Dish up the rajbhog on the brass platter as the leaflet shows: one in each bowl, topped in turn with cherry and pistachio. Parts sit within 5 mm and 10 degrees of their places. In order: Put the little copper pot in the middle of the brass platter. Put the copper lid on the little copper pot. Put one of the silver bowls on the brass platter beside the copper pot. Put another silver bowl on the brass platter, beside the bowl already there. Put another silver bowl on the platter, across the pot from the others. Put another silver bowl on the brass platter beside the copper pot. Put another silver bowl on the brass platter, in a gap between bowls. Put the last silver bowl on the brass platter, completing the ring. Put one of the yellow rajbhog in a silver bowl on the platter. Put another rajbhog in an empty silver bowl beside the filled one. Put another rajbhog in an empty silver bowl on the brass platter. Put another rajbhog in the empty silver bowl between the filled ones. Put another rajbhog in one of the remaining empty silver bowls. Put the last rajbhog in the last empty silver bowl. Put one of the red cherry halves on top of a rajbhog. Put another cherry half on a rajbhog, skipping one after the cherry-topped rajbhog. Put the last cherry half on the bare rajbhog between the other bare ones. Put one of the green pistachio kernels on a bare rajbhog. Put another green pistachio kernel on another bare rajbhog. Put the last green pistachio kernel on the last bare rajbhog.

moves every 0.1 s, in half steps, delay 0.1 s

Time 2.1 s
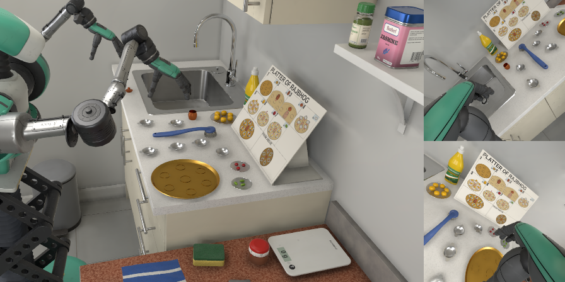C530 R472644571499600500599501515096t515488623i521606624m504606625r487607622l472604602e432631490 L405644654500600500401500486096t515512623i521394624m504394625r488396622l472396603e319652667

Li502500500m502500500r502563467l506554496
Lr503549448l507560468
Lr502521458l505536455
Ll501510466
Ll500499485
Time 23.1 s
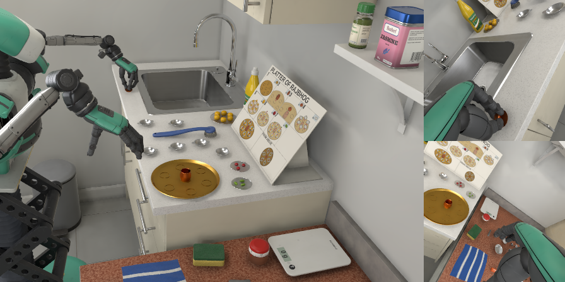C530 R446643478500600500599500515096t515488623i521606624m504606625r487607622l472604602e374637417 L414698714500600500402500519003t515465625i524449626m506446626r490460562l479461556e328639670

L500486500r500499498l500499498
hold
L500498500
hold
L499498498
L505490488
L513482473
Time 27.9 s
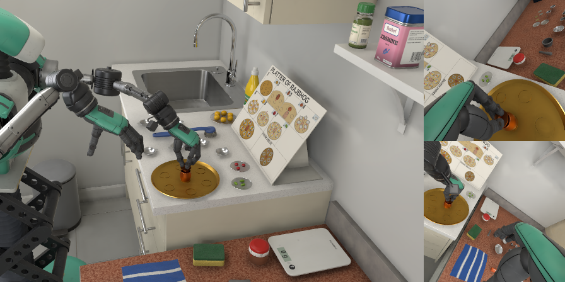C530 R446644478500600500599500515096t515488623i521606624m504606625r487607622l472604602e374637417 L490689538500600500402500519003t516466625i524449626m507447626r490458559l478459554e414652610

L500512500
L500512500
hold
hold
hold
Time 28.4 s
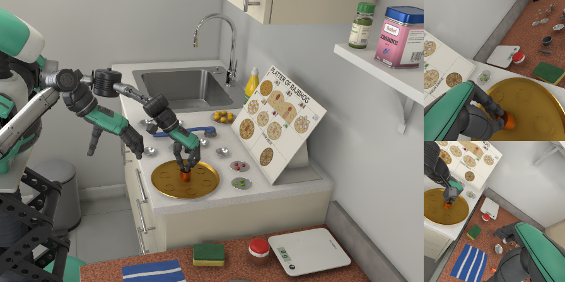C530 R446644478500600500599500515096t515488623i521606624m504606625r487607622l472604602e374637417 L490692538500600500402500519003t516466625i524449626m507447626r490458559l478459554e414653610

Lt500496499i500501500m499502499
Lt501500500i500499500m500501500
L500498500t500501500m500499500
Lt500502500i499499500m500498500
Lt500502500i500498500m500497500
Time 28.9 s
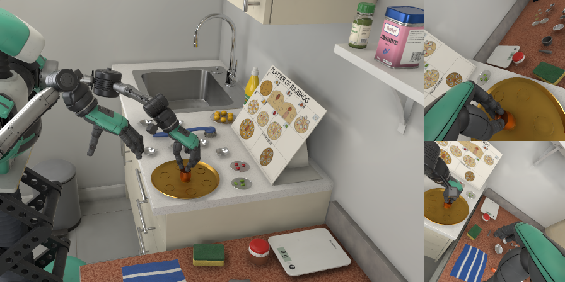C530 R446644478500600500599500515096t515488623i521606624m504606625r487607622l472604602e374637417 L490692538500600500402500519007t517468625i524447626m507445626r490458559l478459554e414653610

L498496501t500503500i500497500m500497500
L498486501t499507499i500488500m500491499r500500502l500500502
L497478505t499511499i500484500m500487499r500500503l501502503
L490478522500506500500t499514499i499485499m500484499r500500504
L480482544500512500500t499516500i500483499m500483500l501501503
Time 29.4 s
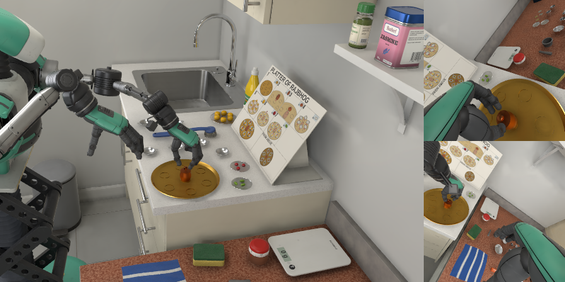C530 R446644478500600500599500515096t515488623i521606624m504606625r487607622l472604602e374637417 L489688540500600500402500520033t515479624i524432626m507431625r490459562l479461556e413652612

L467490570500516500500t500516500i500483500m500484500r500500502l500500503
L458494590501520502500t500509500r500500502l500500502e464506598
L452498600501524502500t500502500e452506606
L451498602501524502500r500501501l500500501e443506602
L449502601499524502500r500501501e437508596
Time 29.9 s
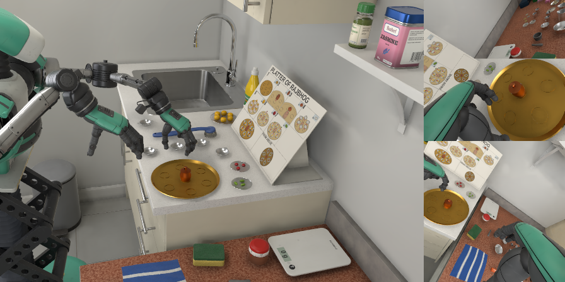C530 R446643478500600500599500515096t515488623i521606624m504606625r487607622l472604602e374637417 L479687562501600500407501537062t515492624i524415626m507415625r490459565l479461559e404654636

L449502601499524502500r500501501e431504589
L451502602501526502500
L451500602501526502500
L451500602501524502500
L451500602499524502500
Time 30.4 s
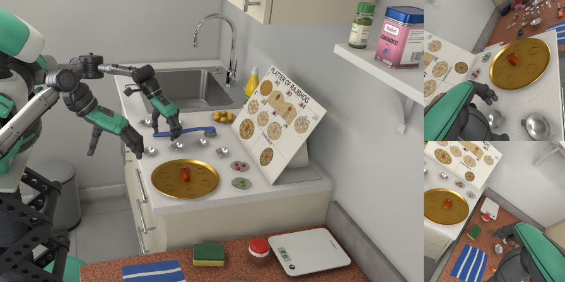C530 R446643478500600500599500515096t515488623i521606624m504606625r487607622l472604602e374637417 L466687588501600500417501556062t515492624i524415626m507415625r490460566l478461560e385655657

L451500602499524502500
L451500602499524502500
L451502602501524502500
L451506602501524502500
L452516600501524502500
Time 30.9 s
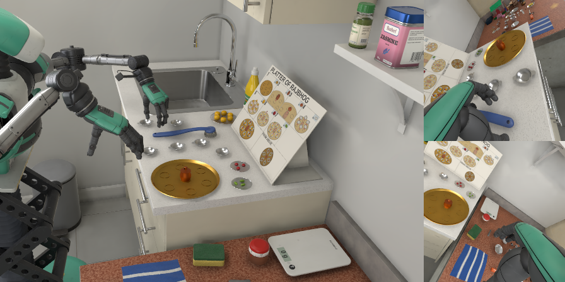C530 R446643478500600500599500515096t515488623i521606624m504606625r487607622l472604602e374637417 L455687611501600500429501570062t515492624i524415626m507415625r490460566l478461560e368653666

L455526595499524502500
L465536573499520502500
L476540551501516502500
L486534529501510502500
L492522517500506500500
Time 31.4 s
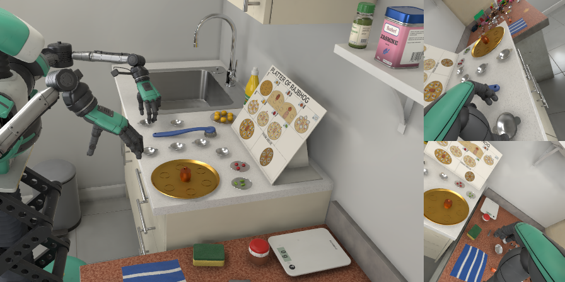C530 R446643478500600500599500515096t515488623i521606624m504606625r487607622l472604602e374637417 L446695630500600500442500582062t515492624i524415626m507415625r490460566l478461560e354650670

L498510507
hold
hold
L499512502t500497500i500501500m500503500
L497524503t500492500i500507500m500508500
L495524504501500502500t500488500i500511500m500512500
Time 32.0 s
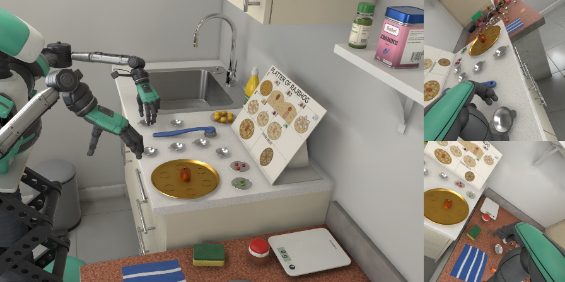C530 R446643478500600500599500515096t515488623i521606624m504606625r487607622l472604602e374637417 L445698631500600500444500583059t515490624i524416626m507417625r490460566l478461560e353651670

L499514502i500510500m500505500
L500506500t500497500m500504500
Lt500501500i500501500m500501500
Lr500500499l500500499
Lt500499500i500502500m500502500
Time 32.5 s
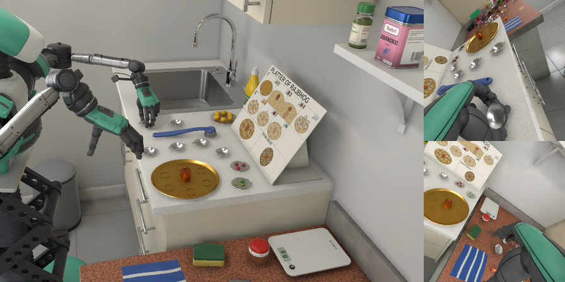C530 R446643478500600500599500515096t515488623i521606624m504606625r487607622l472604602e374637417 L445701632500600500444500583041t515482625i524426626m507425625r490460566l478461560e353651670

hold
Lt500497500i500501500r500500501l501500501
L500492500i500502500l501500500
L500484500r500499500
L503472491500504500500t500499500r500500499e506492500
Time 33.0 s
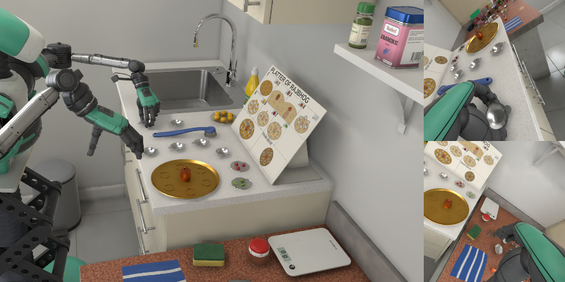C530 R446643478500600500599500515096t515488623i521606624m504606625r487607622l472604602e374637417 L445701632500600500444500583040t515482625i524427626m507427625r490460566l479461559e353651670

L508464477500510500500e520492498
L516464447500516500500e539504492
L524472420500520500500
L531484401500522500500
L534492396500522500500
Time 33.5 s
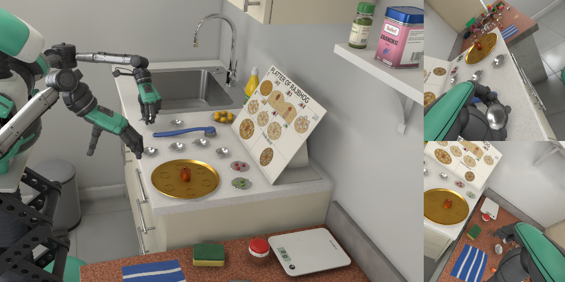C530 R446643478500600500599500515096t515488623i521606624m504606625r487607622l472604602e374637417 L447693622500600500452500588040t515482625i524428626m507427625r490460565l479461559e360652669

L531498395500522500500
L532498397500522500500
L532500397500522500500e580512453
L533498394499522498500e578506448
L531498395499522498500
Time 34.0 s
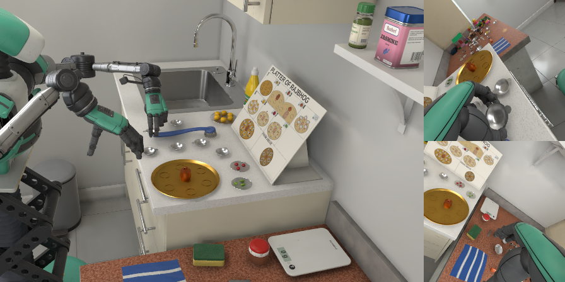C530 R446644478500600500599500515096t515488623i521606624m504606625r487607622l472604602e374637417 L457693593499600500472500596040t515482625i524428626m507427625r490460565l479461559e385657656

L531498395499522498500
L531498395499522498500
L531500395499522498500
L532500397500522500500
L532502397500522500500e558488408
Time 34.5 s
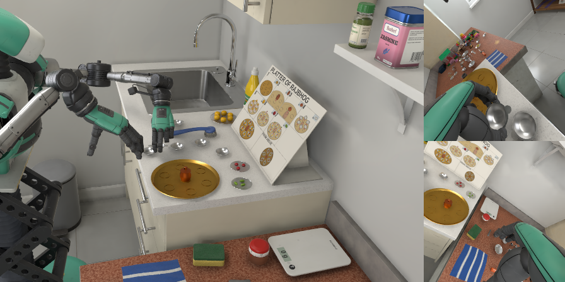C530 R446643478500600500599500515096t515488623i521606624m504606625r487607622l472604602e374637417 L464692568500600500490500600040t515482625i524428626m507427625r490460565l479461559e400659641

L531508401499522498500
L528514410499520498500
L519526436499516498500
L512528463499512498500
L504526486
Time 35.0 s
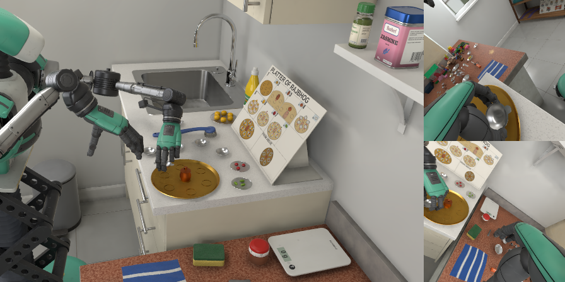C530 R446644478500600500599500515096t515488623i521606624m504606625r487607622l472604602e374637417 L471696545499600500508500600040t515482625i524428626m507427625r490460565l479461559e411657617

L501516496
L501508502499500498500
hold
L500500500
hold
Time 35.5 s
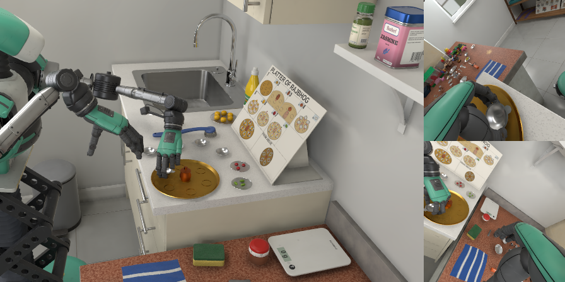C530 R446644478500600500599500515096t515488623i521606624m504606625r487607622l472604602e374637417 L472700543500600500511500599040t515482625i524428626m507427625r490460565l479461559e412659615

L500502500i500501500m500499500
L499506502500504500500t500499500i500501500m500499500
L499510504500508500500t500501500i500499500
Lt500502500m500499500
L500502500500504500500t500503500i500497500m500498500
Lt500504500i500496500m500497500
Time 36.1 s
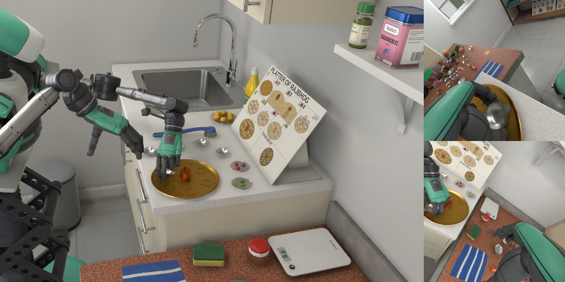C530 R446644478500600500599500515096t515488623i521606624m504606625r487607622l472604602e374637417 L472701543500600500515500599041t515483625i524427626m507426625r490460565l479461559e412659614

L500496500t500506500i500490500m500494500
L500486500t500508500i499485499m500491500r500500501
L497474503500498500500t500505500i500490499l500500501
L489470520500494500500i500497500
L479474542500488500500i500502500
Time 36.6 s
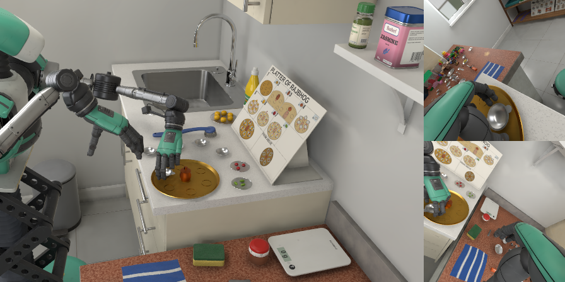C530 R446644478500600500599500515096t515488623i521606624m504606625r487607622l472604602e374637417 L472698544500600500515500599063t515492625i524412625m507416625r490460566l479461559e411658616

L465482571500480500500e467502593
L451492589500476500500e450506613
L447500601499474502500e437510612
L448504599499474502500e430510602
L456506584501478502500e435504582
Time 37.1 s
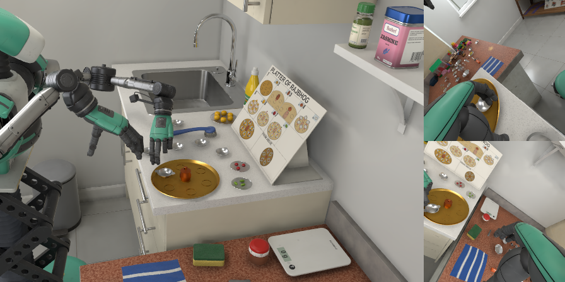C530 R446643478500600500599500515096t515488623i521606624m504606625r487607622l472604602e374637417 L462695564500600500496500600062t515492625i524415625m507415625r490460566l479461560e398660642

L465510565501482502500
L477510542501488502500
L487508525
L493504511
hold
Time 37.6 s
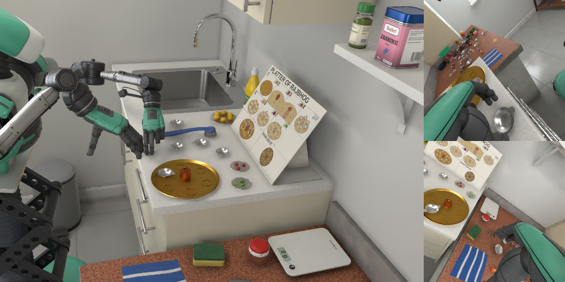C530 R446643478500600500599500515096t515488623i521606624m504606625r487607622l472604602e374637417 L455697576500600500484500599062t515492625i524415625m507415625r490460566l479461560e390660651

hold
L500512500t500499500i500503500m500503500
L501522502500498500500t500493500i500508500m500509500
L501522502t500490500i500512500m500511500
L502512501t500490500i500505500m500505500
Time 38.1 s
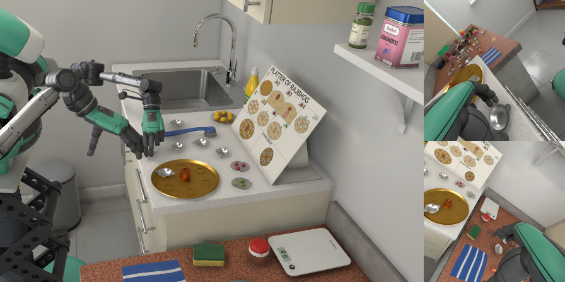C530 R446644478500600500599500515096t515488623i521606624m504606625r487607622l472604602e374637417 L455700577500600500484500599048t515486625i524423625m507423626r490460566l479461560e389662651

L502506499t500497500i500505500m500504500
Lt500501500i500501500m500501500
Lr500500499l500500499
Lt500499500i500502500m500502500
hold
Lt500498500
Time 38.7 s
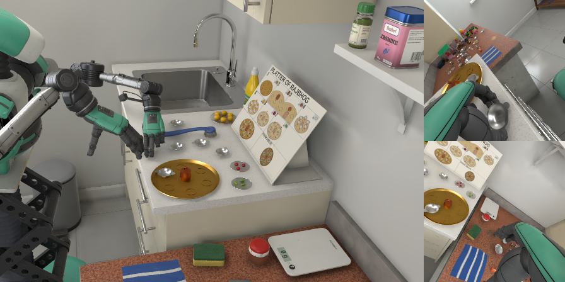C530 R446643478500600500599500515096t515488623i521606624m504606625r487607622l472604602e374637417 L455701577500600500484500599043t515484625i524426625m507426626r490460565l479461559e389662651

L498492501t500497500i500502500m500502500l500499499
L499484498t500497499
L508472483500494500500
L516466464500488500500
L529470435500482500500r500500499
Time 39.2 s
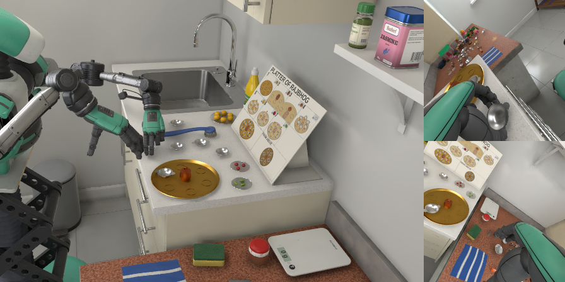C530 R446643478500600500599500515096t515488623i521606624m504606625r487607622l472604602e374637417 L455699576500600500482500598041t515483624i524428626m507428626r490460565l478460558e390661651

L538480411500478500500e551488447
L547490397499474498500e556488435
L548496394499474498500e556488427
L547500392499474498500
L547500392499474498500
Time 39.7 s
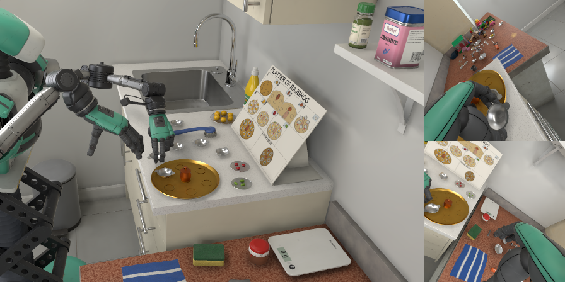C530 R446644478500600500599500515096t515488623i521606624m504606625r487607622l472604602e374637417 L466694551499600500462500592041t515483624i524428626m507428626r490460564l478460558e405658632

L546504395501474498500
L544508401501474498500
L534518423499480496500
L523524450499484496500
L510524476
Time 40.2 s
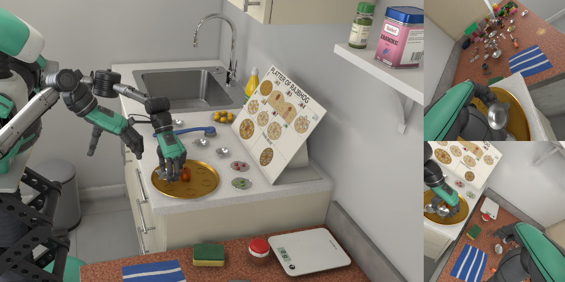C530 R446644478500600500599500515096t515488623i521606624m504606625r487607622l472604602e374637417 L476696529499600500445499584041t515483624i524428626m507428626r490460564l478460558e412657614

L503518491499496498500
L502510499
L500504500
hold
hold
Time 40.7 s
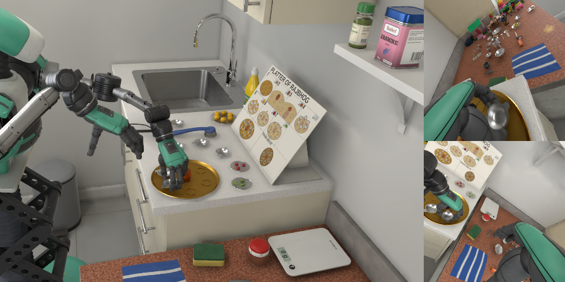C530 R446644478500600500599500515096t515488623i521606624m504606625r487607622l472604602e374637417 L478700526500600500441500581041t515483624i524428626m507428626r490460564l478460558e413658611

L498504501500502500500t500499500i500501500
L498506501500504500500t499500500i500501500m500501500
L498506501500504500500t500501500i500499500m500499500
Lt500502500i500498500m500498500
Lt500502500i500497500m500497500
